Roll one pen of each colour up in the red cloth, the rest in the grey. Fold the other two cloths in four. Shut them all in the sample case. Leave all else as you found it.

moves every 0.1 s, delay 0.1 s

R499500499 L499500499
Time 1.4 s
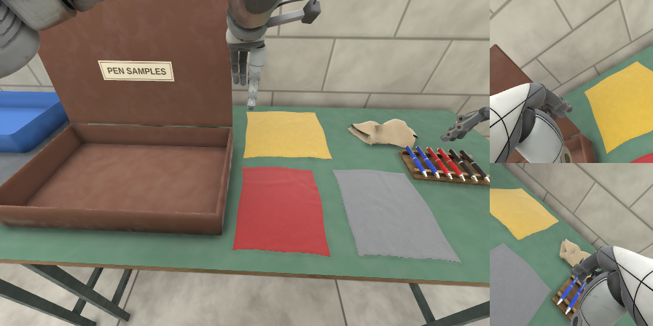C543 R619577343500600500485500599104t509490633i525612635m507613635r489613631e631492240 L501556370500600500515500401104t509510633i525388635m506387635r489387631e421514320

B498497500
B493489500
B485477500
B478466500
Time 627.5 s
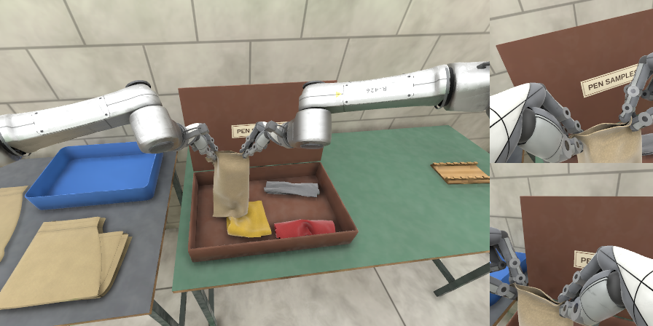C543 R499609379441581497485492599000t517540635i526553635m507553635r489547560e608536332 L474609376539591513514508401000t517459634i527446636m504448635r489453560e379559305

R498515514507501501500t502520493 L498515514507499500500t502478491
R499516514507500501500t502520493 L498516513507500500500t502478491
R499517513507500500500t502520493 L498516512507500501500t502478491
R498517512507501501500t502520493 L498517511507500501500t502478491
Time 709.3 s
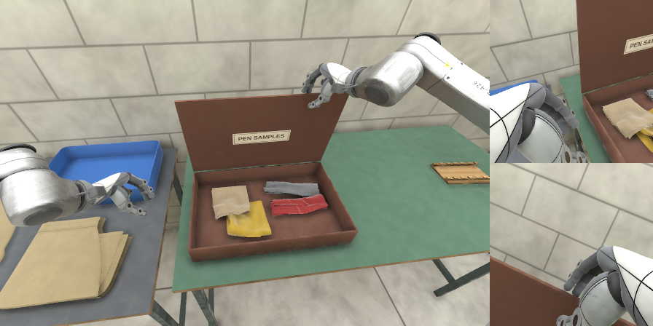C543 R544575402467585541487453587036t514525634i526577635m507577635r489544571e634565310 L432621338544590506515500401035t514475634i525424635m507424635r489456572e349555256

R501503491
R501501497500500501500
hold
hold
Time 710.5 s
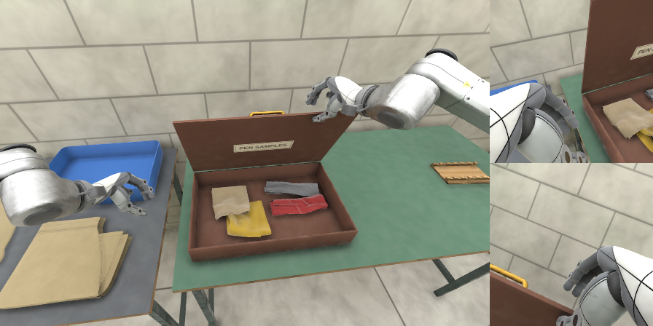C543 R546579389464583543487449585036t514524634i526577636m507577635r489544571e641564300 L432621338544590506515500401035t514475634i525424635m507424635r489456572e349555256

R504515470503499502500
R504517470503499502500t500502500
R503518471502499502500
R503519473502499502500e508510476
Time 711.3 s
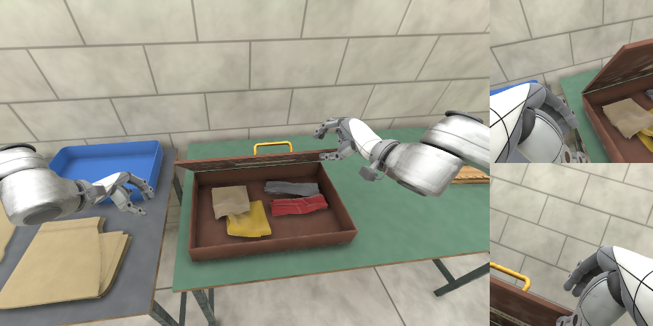C543 R549593366457576549488442580037t514523635i526577636m507577635r489544571e650572278 L432621338544590506515500401035t514475634i525424635m507424635r489456572e349555256

R503524477503499501500t501503499e494547463
R502525477502499502500e491546461
R502526478503499502500e488544459
R503527480503499502500t501504500e485541458
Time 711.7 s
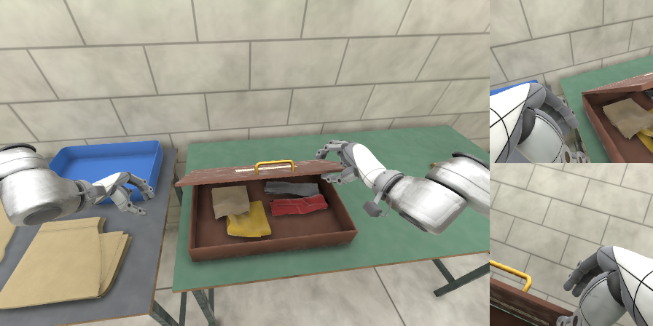C543 R551603357455573551488438578036t514524634i526577636m507577635r489544571e648592262 L432621338544590506515500401035t514475634i525424635m507424635r489456572e349555256

R502527482503499502500e483535459
R502529483502499502500e482530461
R502529483502499502500e483524463
R502528485503498502500e486517468
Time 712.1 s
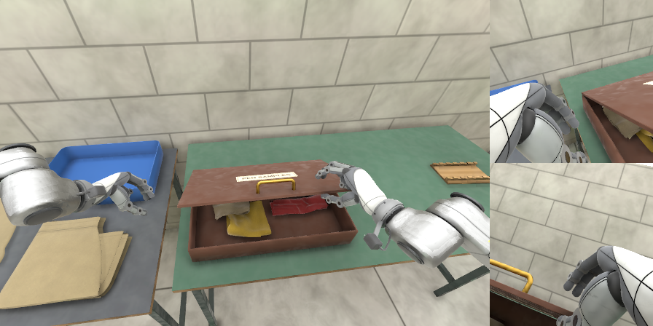C543 R552614349452570553489435575036t514525634i526577636m507577635r489544571e642607245 L432621338543590506515500401035t514475634i525424635m507424635r489456572e349555256

R501528487503498501500e491508475
R501527489502499501500e495503482
R501525490502499502500
R501523491502499502500
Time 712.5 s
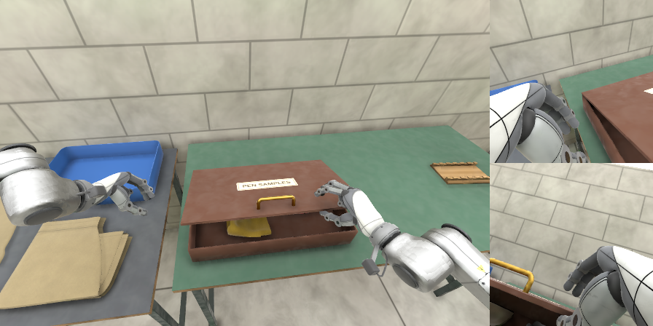C543 R553626344449566555489432572036t514525634i526577636m507577635r489544571e638612233 L432621338543590506515500401035t514475634i525424635m507424635r489456572e349555256

R501523492502499501500
R501520494
R501517495501499501500
R500513496
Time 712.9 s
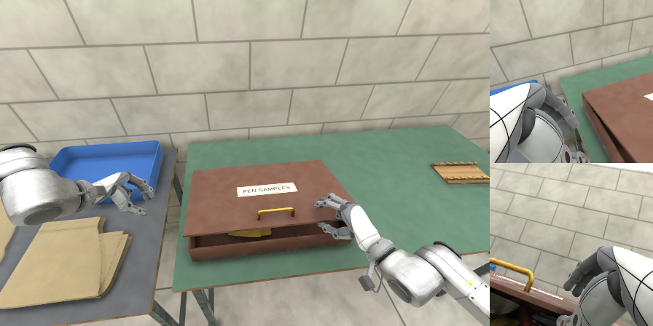C543 R553635341447564556490429570036t514525634i526577636m507577635r489544571e636613229 L432621338543590506515500401035t514475634i525424635m507424635r489456572e349555256

R500510497
R500506498500500500500
hold
hold
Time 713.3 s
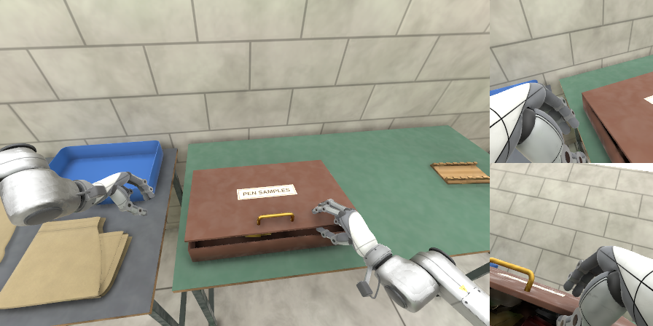C543 R553640340447563557490429569036t514525634i526577636m507577635r489544571e636613228 L432621338543590506515500401035t514475634i525424635m507424635r489456572e349555256

hold
R500502498
R500505498501500501500
R500508497
R501509497501499501500
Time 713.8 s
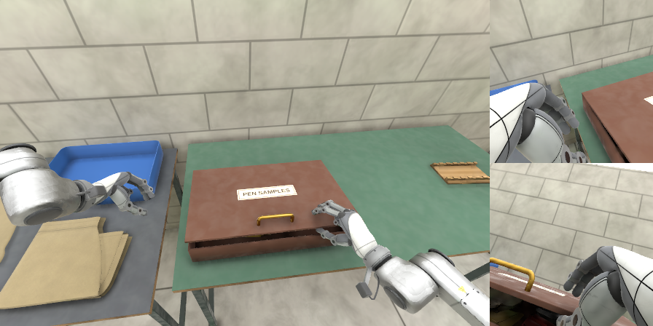C543 R553641340446562557490428569036t514525634i526577636m507577635r489544571e635614228 L432621338543590506515500401035t514475634i525424635m507424635r489456572e349555256

R501509497
R501508497501499500500
R501507497
R501506497
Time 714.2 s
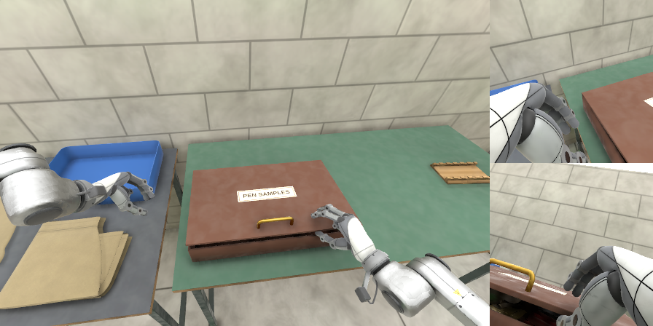C543 R553644339445561557490427568036t514525634i526577636m507577635r489544571e635614228 L432621338543590506515500401035t514475634i525424635m507424635r489456572e349555256

R500505496
R500505496
R501504496
R501504497e501499500
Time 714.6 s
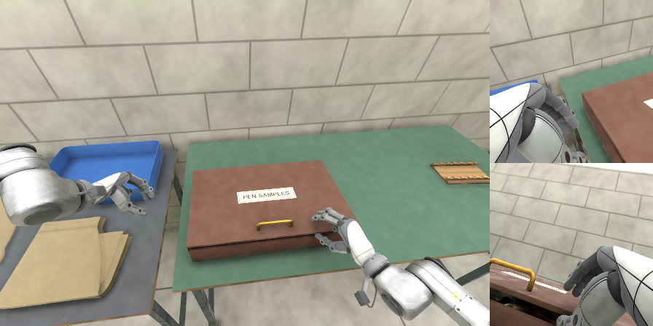C543 R553647338445561557490427567036t514525634i526577636m507577635r489544571e635614227 L432621338543590506515500401035t514475634i525424635m507424635r489456572e349555256

R500504497e501499501
R500504497t500499500
R500503497
R500503497t499496501
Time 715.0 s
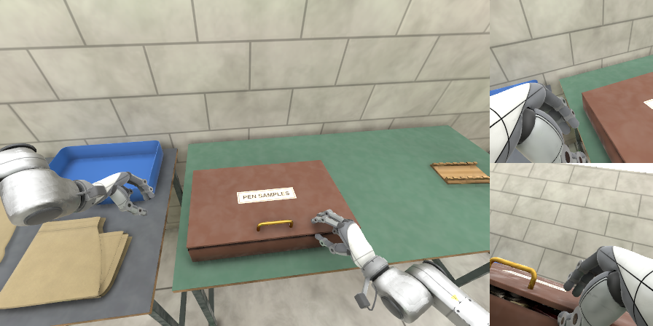C543 R553648337445561557490427568031t515530633i526577636m507577635r489544571e635614227 L432621338543590506515500401035t514475634i525424635m507424635r489456572e349555256

R501503496t499494501
R501503495t499492501
R501503495t498491502
R500501494t499497500
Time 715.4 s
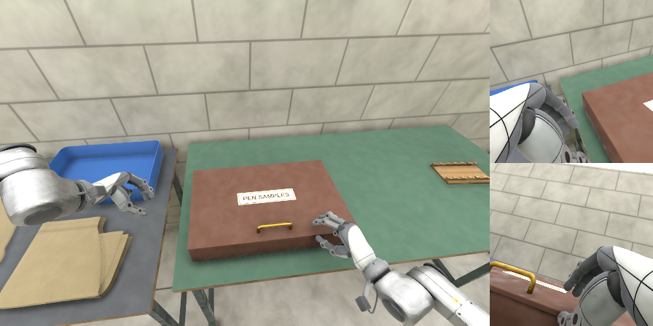C543 R554649336445561557490427568034t515527634i526577636m507577635r489544571e635614226 L432621339543590506515500401035t514475634i525424635m507424635r489456572e349555256

R501500493t500501500
R501499494
R501500496
hold
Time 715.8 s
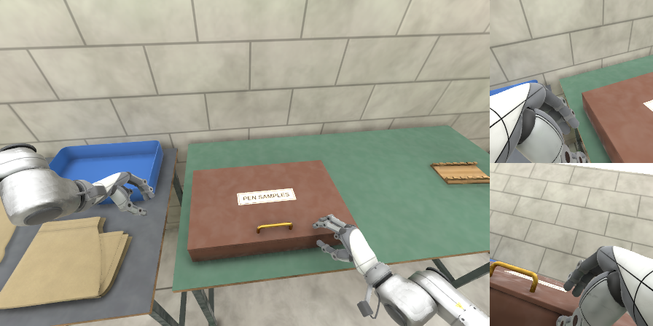C543 R554649334445561557490427568036t514524634i526577636m507577635r489544571e635613224 L432621339544590506515500401035t514475634i525424635m507424635r489456572e349555256

R500501499
hold
R500500499t500499500i500501500m500501500 Lt500502500i500498500m500498500
R502497496t499495500i500505500m500505500 Lt499505500i500495500m500495500
R504494492t499492500i500508500m500508500 Lt499508500i500492500m500492500
